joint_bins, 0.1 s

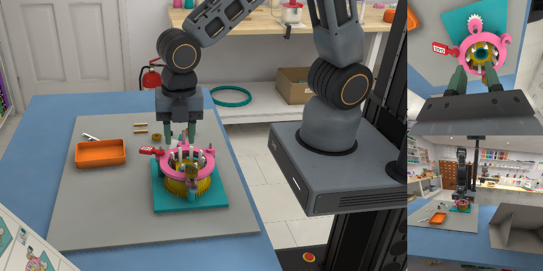R joints -13 15 112 0 53 107, 455 90 144, -1 -1 -100, -100 6 1, 38. Torso joints 510. Base. Camera 529 799 573, -15 -84 -52, -99 16 3

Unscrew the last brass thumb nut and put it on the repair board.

120 129 127 127 127 170 103 128 128 128 128
